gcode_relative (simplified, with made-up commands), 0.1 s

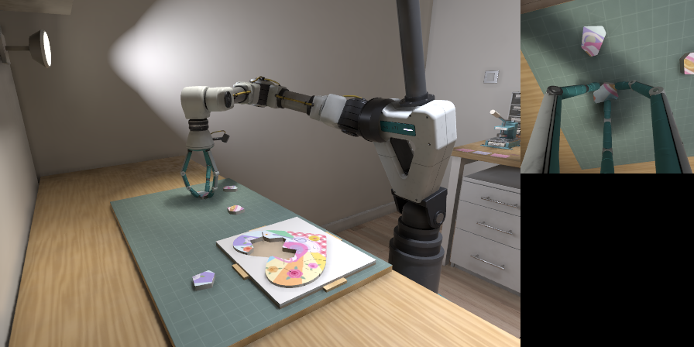R 614 -317 829, 0 0 -100, 57 82 0, 34, tips 0 -23 199, 20 12 199, -21 12 200. Base. Camera 850 628 1169, -40 -87 -28, -90 43 -3

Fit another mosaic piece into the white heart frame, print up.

G91 G1 X0.0 Y0.0 Z0.0 A0.0 B0.0 C0.0 S18.5
